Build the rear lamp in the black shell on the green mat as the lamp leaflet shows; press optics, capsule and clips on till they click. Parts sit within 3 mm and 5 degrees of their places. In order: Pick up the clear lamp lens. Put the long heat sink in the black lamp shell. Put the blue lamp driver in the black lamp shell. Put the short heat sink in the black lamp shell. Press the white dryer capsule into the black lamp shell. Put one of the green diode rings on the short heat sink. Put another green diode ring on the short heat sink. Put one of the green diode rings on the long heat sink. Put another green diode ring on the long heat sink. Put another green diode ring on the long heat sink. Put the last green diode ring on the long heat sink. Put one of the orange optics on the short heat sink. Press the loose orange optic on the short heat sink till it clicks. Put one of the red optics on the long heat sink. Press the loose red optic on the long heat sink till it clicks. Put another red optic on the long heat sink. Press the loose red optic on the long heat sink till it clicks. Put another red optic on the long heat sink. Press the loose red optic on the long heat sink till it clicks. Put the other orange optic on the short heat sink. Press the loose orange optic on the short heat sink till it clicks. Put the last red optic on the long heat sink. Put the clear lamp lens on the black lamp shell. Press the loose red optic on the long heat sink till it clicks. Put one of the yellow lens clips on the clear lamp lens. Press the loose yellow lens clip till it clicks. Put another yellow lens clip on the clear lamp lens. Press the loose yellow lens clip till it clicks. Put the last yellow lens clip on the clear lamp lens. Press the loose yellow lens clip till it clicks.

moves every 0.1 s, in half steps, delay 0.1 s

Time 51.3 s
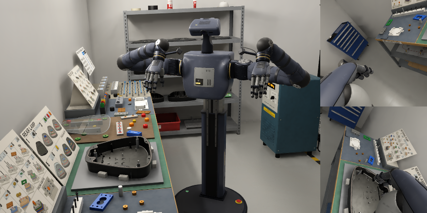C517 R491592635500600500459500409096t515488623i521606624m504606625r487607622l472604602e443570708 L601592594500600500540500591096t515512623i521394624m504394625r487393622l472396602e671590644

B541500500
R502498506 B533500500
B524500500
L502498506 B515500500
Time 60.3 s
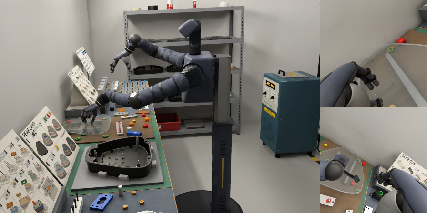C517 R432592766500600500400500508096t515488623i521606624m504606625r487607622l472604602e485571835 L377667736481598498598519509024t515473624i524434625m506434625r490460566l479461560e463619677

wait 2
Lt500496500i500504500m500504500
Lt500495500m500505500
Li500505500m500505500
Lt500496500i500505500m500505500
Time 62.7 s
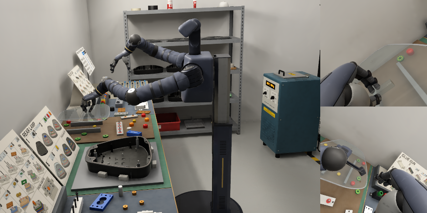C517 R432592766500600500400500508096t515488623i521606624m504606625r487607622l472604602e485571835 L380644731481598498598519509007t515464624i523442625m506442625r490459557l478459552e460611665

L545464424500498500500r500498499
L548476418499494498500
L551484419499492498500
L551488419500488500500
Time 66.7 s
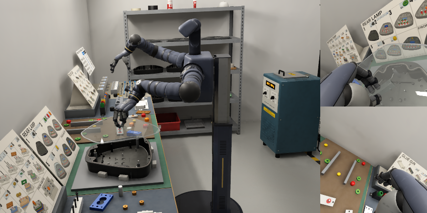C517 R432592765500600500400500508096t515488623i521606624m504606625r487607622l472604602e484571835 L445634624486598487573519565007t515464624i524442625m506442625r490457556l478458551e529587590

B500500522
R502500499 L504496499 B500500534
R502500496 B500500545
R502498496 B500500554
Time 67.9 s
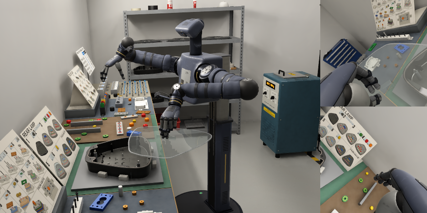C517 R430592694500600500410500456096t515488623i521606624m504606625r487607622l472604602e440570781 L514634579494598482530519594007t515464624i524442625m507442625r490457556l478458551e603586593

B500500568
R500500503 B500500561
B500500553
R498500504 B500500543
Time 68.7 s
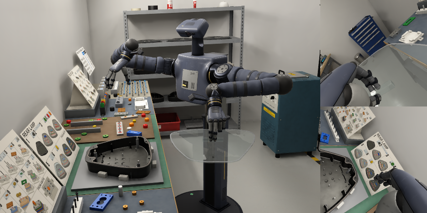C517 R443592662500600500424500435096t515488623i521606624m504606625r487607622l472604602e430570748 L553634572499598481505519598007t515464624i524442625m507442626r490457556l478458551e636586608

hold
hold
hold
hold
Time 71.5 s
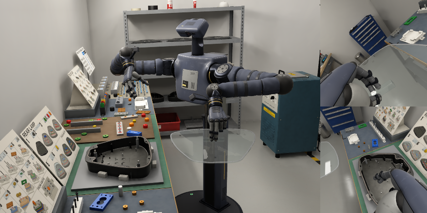C517 R476595654576563488455539420096t515488623i523606624m506606625r490540566l479539560e428587751 L553634572499598481505519598007t516464624i525442625m507442626r490457556l478458551e636586608

R553458494487500427500e500550516
R541444496487502421500e503552513
R524432495486506417500e504554517
R505426496488512413500e507556520
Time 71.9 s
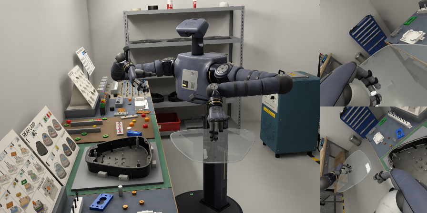C517 R484580653598509481480551417096t515488623i523606624m506606625r490540566l479539560e429598754 L553634572499598481505519598007t516464624i525442625m507442626r490457556l478458551e636586608

R482422497492514409500e510558521
R457420500494516405500e513558524
R432424501499516401500e514556525
R408434503502516398500e517554525
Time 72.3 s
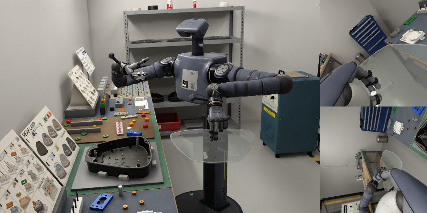C517 R475563652582450472505554416096t515488623i523606624m506606625r490540566l479539560e431610759 L553634572499598481505519598007t516464624i525442625m507442626r490457556l478458551e636586608

R389448506505516395500e518554527
R376464512506514394500e519550525
R368478516508508393500e522550523
R367494523509502391500e524548522
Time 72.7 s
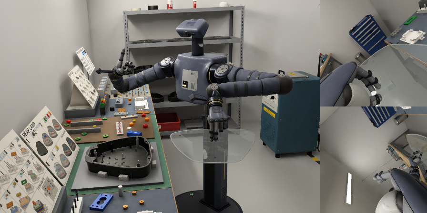C517 R447553653521410462536543417096t515488623i523606624m506606625r490540566l479539560e435620764 L553634572499598481505519598007t516464624i525442625m507442626r490457556l478458551e636586608

R370512528508496390500e525548520
R379526531505490390500e527546519
R391536533499482389500e527544516
R405546537497478389500
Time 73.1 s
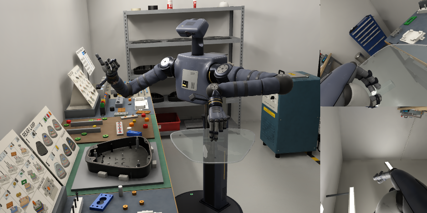C517 R415560660445429455565498424096t515488623i523606624m506606625r490540566l479539560e440629769 L553634572499598481505519598007t516464624i525442625m507442626r490457556l478458551e636586608

R419556538495474390500
R433562539492472393500
R445570540489470396500
R456578544489472399500e538540523
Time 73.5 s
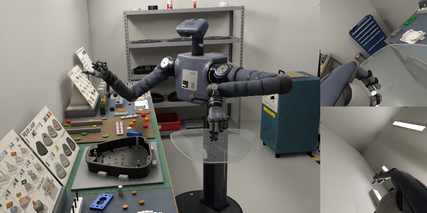C517 R400577667420484442556443440096t515488623i523606624m506606625r490540566l479539560e446637774 L553634572499598481505519598007t516464624i525442625m507442626r490457556l478458551e636586608

R465590551493474400500e544544526
R474608565500476405500e551542538
R480622581508482414500e559538550
R486628597519490430500e561528558
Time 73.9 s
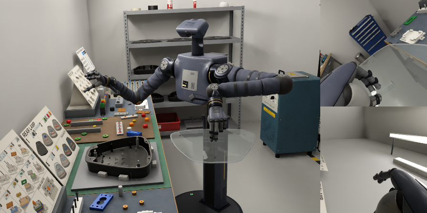C517 R395599679434530431521419445096t515488623i523606624m506606625r490540566l479539560e457645783 L553634572499598481505519598007t516464624i525442625m507442626r490457556l478458551e636586608

R494628606529494448500e559518562
R500624613537496463500e556508565
R509616617540498473500e554500565 Lt503480492i497509496
R518604619541496477500e549490566
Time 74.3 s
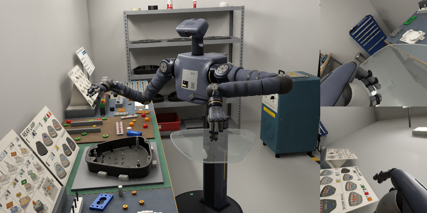C517 R396630707453567443498435424096t515488623i523606624m506606625r490540566l479539560e470648797 L553634572499598481505519598007t516464624i524442625m507442626r490457556l478458551e636586608

R527590620541492480500e545482564
R534576619540490482500e544476560
R540562616537488484500e540474555
R546550611534486484500
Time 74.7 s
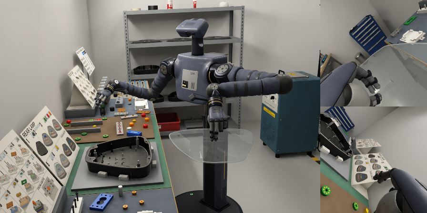C517 R404645730465584459497455411096t515488623i523606624m506606625r490540566l479539560e480644810 L553634572499598481505519598007t517464624i523441625m507443626r490457556l478458551e636586608

R549538606532484485500
R550526600529484485500 Lt501481493i499511496
R550518594528484486500
R549510587525482486500e523462538
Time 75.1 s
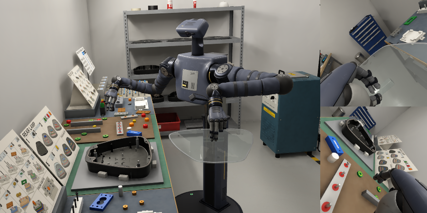C517 R415652752479594475504475403096t515488623i523606624m506606625r490540566l479539560e488638819 L553634572499598481505519598007t517464624i524442625m507443626r490457556l478458551e636587608

R547502578524482487500e519458537
R543498571519484489500e516462531
R541494565518484490500e515466527
R538490559516484491500e511468522
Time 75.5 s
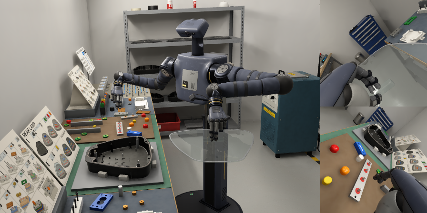C517 R427651771490599488516490402096t515488623i523606624m506606625r490540566l479539560e493630826 L553634572499598481505519598007t517464624i524442625m507443626r490457556l478458551e636587608

R533488553513486491500e509470519
R529488546513488491500e507472518 Lt500480492i498510497
R526488539512488492500e505474515
R523490533509488495500e505478512
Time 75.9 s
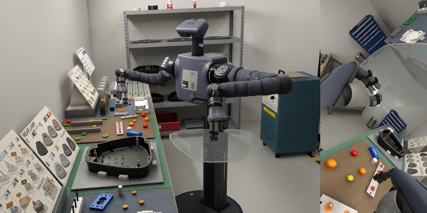C517 R433649779496600495524497403096t515488623i523606624m506606625r490540566l479539560e495624830 L553634572499598481505519598007t516464624i525442626m507443626r490457556l478458551e636587608

R518490527506490495500e505482509
R516490521506494495500e502486506
R512494516505496496500e501490504
R508498509503496497500
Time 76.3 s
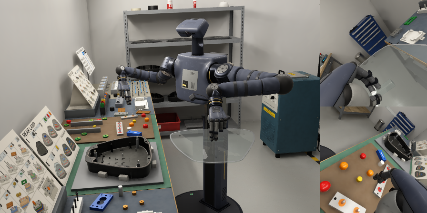C517 R437647784500600499529500404096t515488623i523606624m506606625r490540566l479539560e496621832 L553634572499598481505519598007t516464624i525442626m507443626r490457556l478458551e636586608

R502498506
hold
hold
R500500500
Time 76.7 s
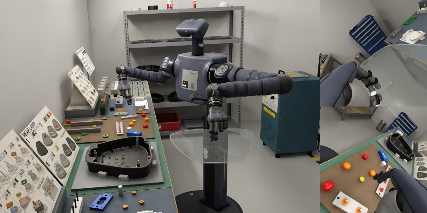C517 R437647785500600500530500405096t515488623i523606624m506606625r490540566l479539560e496621832 L553634572499598481505519598007t516464624i525442626m507443626r490457556l478458551e636586608

hold
R500510500t500508501i500489501m500492500
R500526500t500512501i500485501m500488500
R501542502t500513501i500487500m500488500
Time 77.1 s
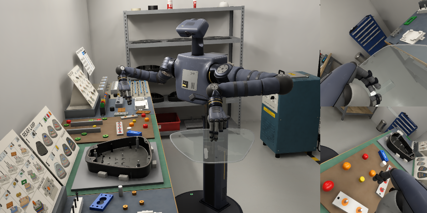C517 R437650785500600500530500405082t515498624i523592625m506597625r490540566l479539560e496621832 L553634572499598481505519598007t516464624i525442626m507443626r490457556l478458551e636586608

R501552502t500512500i501489500m500488500
R500550500t500513500i501488500m500488500
R498542501t500512500i500495500m500488500
R498530501t500505500i500495500m500495500
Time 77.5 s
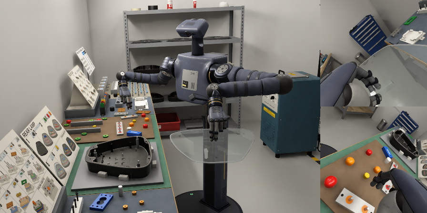C517 R437659785500600500530500405057t515511624i524581625m506584625r490540566l479539560e498624831 L553634572499598481505519598007t516464624i525442626m507443626r490457556l478458551e636586608

Rt500503500m500495500
Rt500503500m500498500
R501500502t501516498i499492499m500491498r500500498l500500498
Rt500504500i500497500m500497500r499500500l501500500
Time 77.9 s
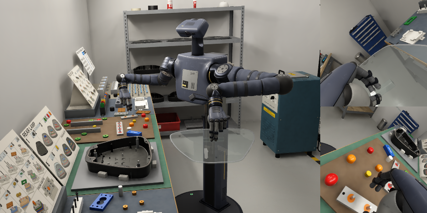C517 R437661785500600500530500405045t515518624i524577625m506578625r490540565l478539559e499625831 L553634572499598481505519598007t516464624i525442626m507443626r490457556l478458551e636586608

R501490502t500499500
R501474502t499493501i500503501m500503501r500500501l500500501e497488505
R500460500t500494500i500504500m501504500
R500452500
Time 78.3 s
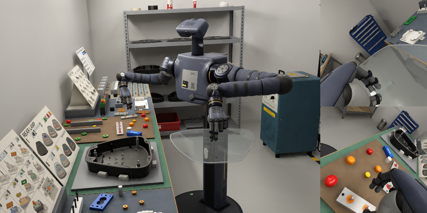C517 R437656785500600500530500405047t515516624i524578626m506578625r490540566l478539560e498623831 L553634572499598481505519598007t516464624i525442626m507443626r490457556l478458551e636586608

R500452500m500502500
R498460501i500501500
R500472503
hold
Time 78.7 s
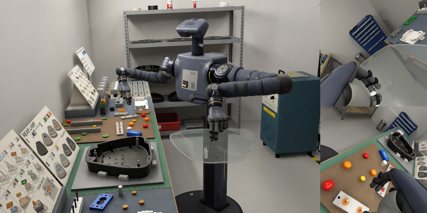C517 R437648785500600500530500405051t515514624i524580625m506580625r490540566l478539560e496621832 L553634572499598481505519598007t516464624i525442626m507443626r490457556l478458551e636586608

hold
R500500500
hold
B500500505
B500500519
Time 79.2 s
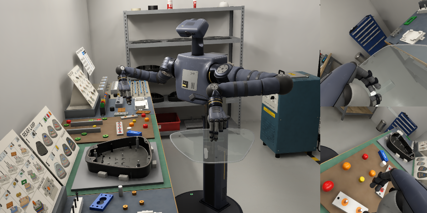C517 R437647784500600500530500405051t515514624i524580625m506580625r490540566l478539560e496621832 L553634572499598481505519598007t516464624i525442626m507443626r490457556l478458551e636586608

B500500534
L503496500 B500500541
R502500499 B500500533
R500500500 B500500516
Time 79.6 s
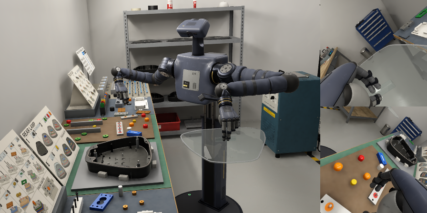C517 R432647771500600500540500408051t515514624i524580625m506580625r490540566l478539560e485621824 L570634572501598481495519598007t516464624i525442626m507443626r490457556l478458551e648586617

R498500504 L497496503
hold
R500502503
hold
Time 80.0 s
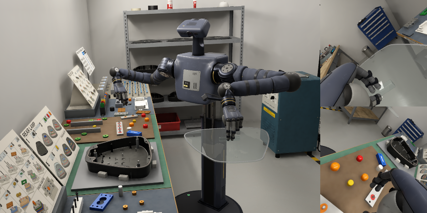C517 R431647771500600500541500409051t515514624i524580625m506580625r490540566l478539560e485621824 L570634572501598481494519598007t516464624i525442626m507442626r490457556l478458551e648586617

Lt502481493
hold
hold
hold
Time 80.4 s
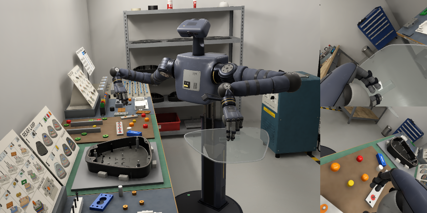C517 R431647771500600500541500409051t515514624i524580625m506580625r490540566l478539560e485621824 L570634572501598481494519598007t516464624i525442626m507443626r490457556l478458551e648586617

R498490501e500490500 L500486503e500490500
R500472500e500474500 L501470502e500472500
R501458502e500460500 L500454500e500460500
R501450502e498456501 L500446500e500456500
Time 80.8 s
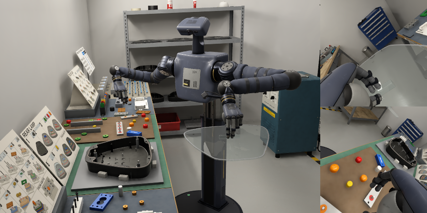C517 R431640771500600500540500409051t515514624i524580625m506580625r490540566l478539560e485616824 L570627572501598481494519598007t516464624i525442626m507443626r490457556l478458551e648582617

R501450502e497456500 L500446503e500458500
R498458501e500458500 L501454502e500458500
R498472501e503460500 L500466500e500458500
R500488500
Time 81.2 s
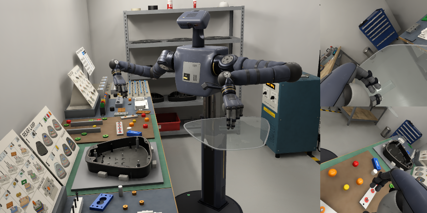C517 R431632771500600500541500409051t515514624i524580625m506580625r490540566l478539560e485607824 L570619572501598481494519598007t516464624i525442626m507443626r490457556l478458551e648572617

hold
hold
hold
L500494503
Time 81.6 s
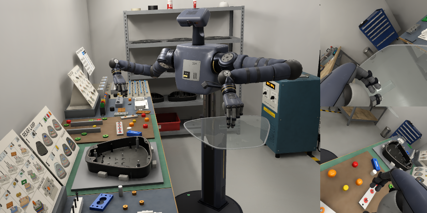C517 R431633770500600500541500409051t515514624i524580625m506580625r490540566l478539560e485606824 L570619572501598481494519598007t516464624i525442626m507443626r490457556l478458551e648572617

R502500499500502500500t500501500
R507504481500506500500t500510499i500495499m500495499r500500499l500500499
R513508460500512500500t500503500i500497500m500497500r500501500l501500500
R519514439500520500500t500512499i499494500m500494499r500500499l501500499
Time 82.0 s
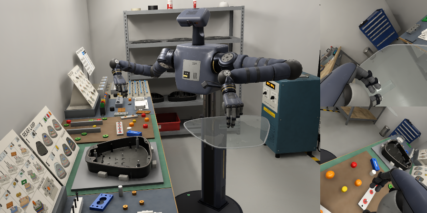C517 R433634766500600501536500407042t515520624i524577625m506577625r490540565l479539559e485607824 L570619572501598481494519598007t516464624i525442626m507443626r490457556l478458551e648572617

R524518424498524501500t500497501i500500501m500500501r500500501l501500500
R527520413498528501500i500501500
R528520407500530500500l500500501e499508496
R528520404499530498500m500501500e488502495
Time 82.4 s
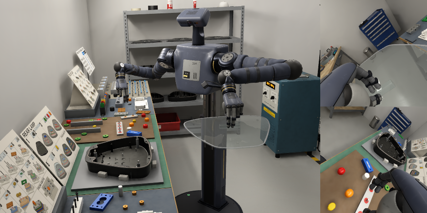C517 R438638748500600501517501401044t515517625i524576625m506576626r490540566l479539559e486610822 L570619572501598481494519598007t516464624i525442626m507443626r490457556l478458551e648572617

R530522403497530500500
R528522401498532501500 Lt503481493i497510496
R530520403498532501500
R530520403498530501500
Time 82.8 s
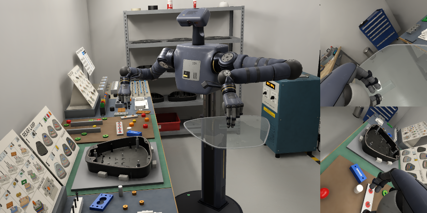C517 R446643724500600501491501400045t515517625i524577625m506577626r490540566l479539560e479610820 L570619572501598481494519598007t516465624i523442626m507443626r490457556l478458551e648572617

R528522404498530501500
R525528410498530501500e430514452
R523534417497528500500e446540438
R519546433497526500500
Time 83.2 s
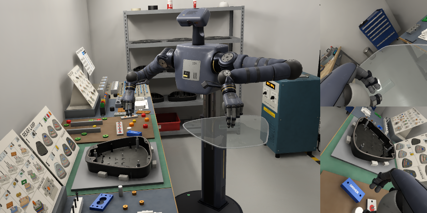C517 R451649707500600500473501404045t515517625i524577625m506577626r490540566l479539560e464613809 L570619572501598481494519598007t517465624i523442626m507443626r490457556l478458551e648572617

R515556450498524501500
R512556471498520501500
R505546488500516500500
R502528499
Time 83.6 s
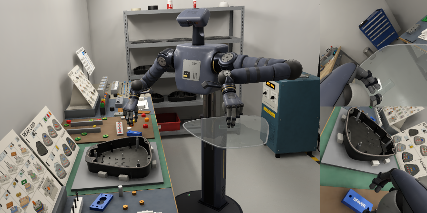C517 R453661700500600500458500409045t515517625i524577625m506577626r490540566l479539560e468626801 L570619572501598481494519598007t517465624i523442626m507443626r490457556l478458551e648572617

hold
Lt501481493
hold
hold
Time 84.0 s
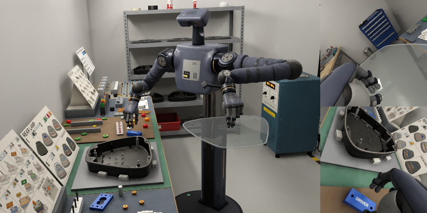C517 R453661700500600500458500409045t515517625i524577625m506577626r490540566l479539560e469627801 L570619572501598481494519598007t517465624i523442626m507443626r490457556l478458551e648572617

hold
hold
hold
hold
R498482501t500501500i500499500m500499500
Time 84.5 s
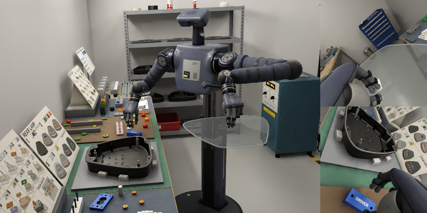C517 R453661700500600500458500409045t515517625i524577625m506577626r490540566l479539560e469627801 L570619572501598481494519598007t516465624i523442626m507443626r490457556l478458551e648572617

R500464503
R500454503
R500450500
R500454500
